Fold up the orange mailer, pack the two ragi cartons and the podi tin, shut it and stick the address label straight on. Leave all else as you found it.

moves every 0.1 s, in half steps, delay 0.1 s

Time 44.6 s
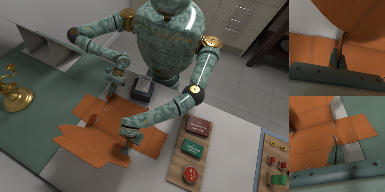C562 R452689352462557427411500546002e408640420 L487695288496600493411500546002e554635325

R496496493522500489500
R494496489529500486500
R492496488532500483500
R491496486534502483500
R491496486534502483500
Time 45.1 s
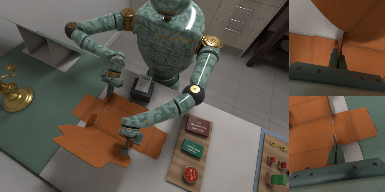C562 R450687349471578444411500546002e408632421 L488695288496600493411500546002e554635325

R491498484536502482500
R491498484536502482500
R491500484534502483500
R491502484534502483500
R491504484534502481500
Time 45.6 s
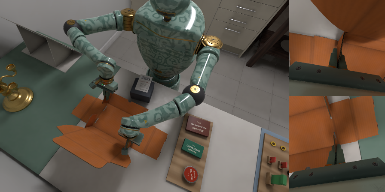C562 R448687345486595473411500546002e411627416 L488695288496600493411500546002e554635324

R491506484534500483500
R491508484534500483500
R491510484534500483500
R491512484533502485500
R491514484529502486500
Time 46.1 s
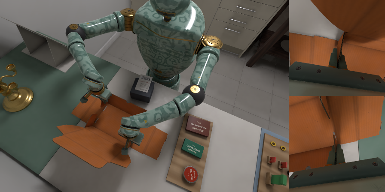C562 R446688341503600505411501546002e418627405 L487695288496600493411500546002e554635324

R489522480517500493500 L503500501494500502500
R486530477504500499500 L501504504487500506500e528484489
R486540475 L501508504478502511500
R486546475 L502512506471502514500
R488546481 L504514505466502517500
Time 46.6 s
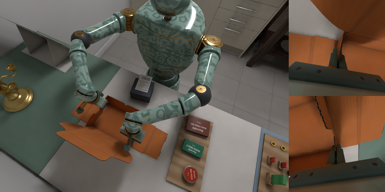C562 R444691335508599514411500546003e424631398 L488696289489597478411500545002e563632321

R492540488 L504514505468502517500
R496530493 L504514505471500514500
R497520499 L502514506475500512500
L501514504478502511500
L501514504484502509500
